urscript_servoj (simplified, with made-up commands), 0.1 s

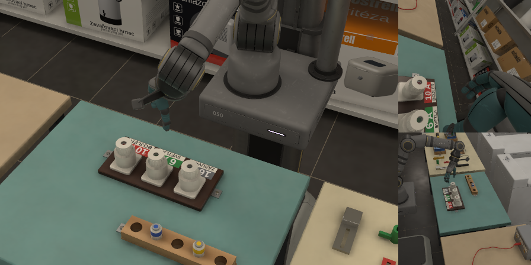R joints -16 22 -17 83 -20 103 135, 428 -61 1020, 0 0 -100, -72 -69 1, 58, tips 12 4 104, 18 75 105, 3 74 105. Torso joints 499. Base. Camera 1153 365 1775, -65 -31 -69, -43 90 0
servoj([-0.2744, 0.3888, -0.2927, 1.4448, -0.3455, 1.7916, 2.3560])
rq_move(72)
set_thumb([0.012, 0.004, 0.104])
set_index([0.018, 0.075, 0.105])
set_middle([0.003, 0.074, 0.105])
set_torso([0.499])
set_base([0.000, 0.000, 0.0000])

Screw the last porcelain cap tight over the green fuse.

halt
